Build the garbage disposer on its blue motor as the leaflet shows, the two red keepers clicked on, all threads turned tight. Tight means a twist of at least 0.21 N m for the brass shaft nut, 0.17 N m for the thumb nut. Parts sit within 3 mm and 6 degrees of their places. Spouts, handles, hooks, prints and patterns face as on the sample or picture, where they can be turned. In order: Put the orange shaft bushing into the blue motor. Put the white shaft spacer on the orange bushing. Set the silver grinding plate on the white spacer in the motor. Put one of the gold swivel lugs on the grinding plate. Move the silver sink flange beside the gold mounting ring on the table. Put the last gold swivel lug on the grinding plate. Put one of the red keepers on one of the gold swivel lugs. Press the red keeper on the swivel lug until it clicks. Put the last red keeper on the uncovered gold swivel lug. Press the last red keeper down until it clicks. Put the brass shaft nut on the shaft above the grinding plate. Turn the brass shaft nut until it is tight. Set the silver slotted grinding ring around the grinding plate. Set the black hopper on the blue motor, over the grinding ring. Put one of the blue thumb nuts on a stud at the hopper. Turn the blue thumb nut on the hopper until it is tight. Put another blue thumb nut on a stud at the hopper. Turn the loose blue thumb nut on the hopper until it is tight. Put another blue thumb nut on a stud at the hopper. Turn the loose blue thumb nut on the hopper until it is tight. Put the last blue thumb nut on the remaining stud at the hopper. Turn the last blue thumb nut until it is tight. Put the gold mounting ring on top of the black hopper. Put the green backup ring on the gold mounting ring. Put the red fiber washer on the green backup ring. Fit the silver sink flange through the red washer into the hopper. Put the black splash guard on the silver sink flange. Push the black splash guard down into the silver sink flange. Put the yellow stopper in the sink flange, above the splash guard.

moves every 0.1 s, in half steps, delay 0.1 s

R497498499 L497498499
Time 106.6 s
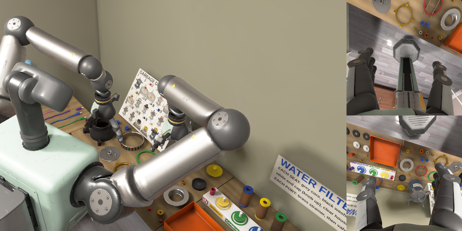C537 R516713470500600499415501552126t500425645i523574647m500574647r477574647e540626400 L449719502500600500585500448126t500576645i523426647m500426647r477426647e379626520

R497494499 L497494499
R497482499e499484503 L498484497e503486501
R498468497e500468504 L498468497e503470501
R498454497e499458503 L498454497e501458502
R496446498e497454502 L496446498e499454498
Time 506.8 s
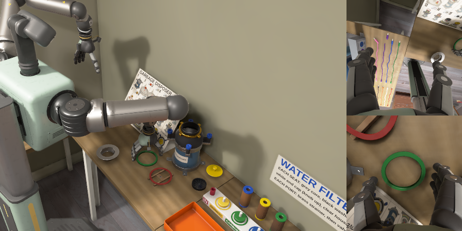C537 R490800554498600500402498481123t500429645i523570647m500570646r477569647e515683499 L407720634500600500575500434126t500576645i523426647m500426647r477426647e334633626

R499518498
R498510497e499514503
Re500512500 Le506504501
R499502498
hold
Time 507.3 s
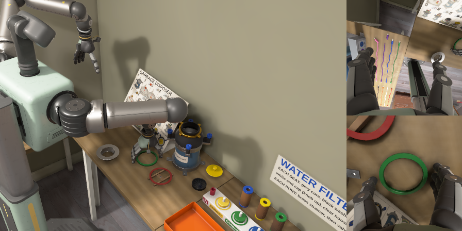C537 R490803554499600500402499481124t500428645i523570647m500570646r477569647e515686500 L407720634500600500575500434126t500576645i523426647m500426647r477426647e334634626

Rt500503500i500498500m500497500r500498500
Rt500507500i500495500m500494500r500495500
Rt500510500i500492500m500491500r500492500
Rt500513501i500489500m500490500r500490500
Rt500513501i500488500m500489500r500489500
Rt500511501i500487500m500489500r500489500
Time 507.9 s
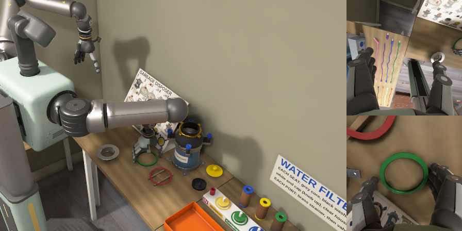C537 R490803554499600500402499481108t500434644i523561646m500559646r477560647e515686500 L407720634500600500575500434126t500576645i523426647m500426647r477426647e334634627

Ri500494500m500499500r500495500
R498502497t500497501i500494501r500495500
Rt500501501i500498501m500497501r500499500
Rt500505502i500496501m500494501r500498500
Rt500511502i500496501m500494501r500497501
Ri500495500
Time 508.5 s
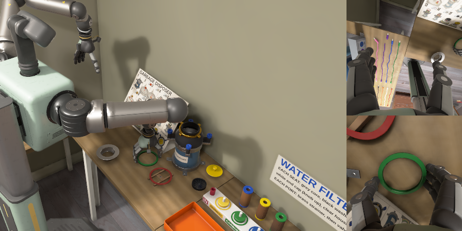C537 R490802554499600500402499481103t500436645i523554646m500556647r477552647e515686500 L407720634500600500575500434126t500576645i523426647m500426647r477426647e334634627

Rt500512501i500493500m500493500r500496500
R498502497
Rr500495500
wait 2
R498484497
R499466498
R502438506500500500500
R503418512
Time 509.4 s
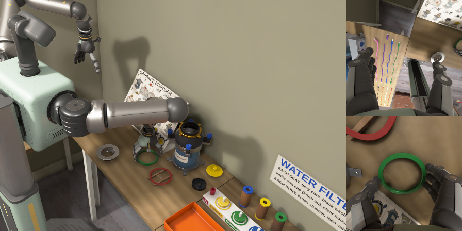C537 R490798554498600500402498481102t500436644i523553646m500556646r477551647e515683498 L407720634500600500575500434126t500576645i523426647m500426647r477426647e334634626

R504404524e497444502
R505402530e491442513
R505398530e490444511
R508398523e491448501
R516398514500506500500e490448495
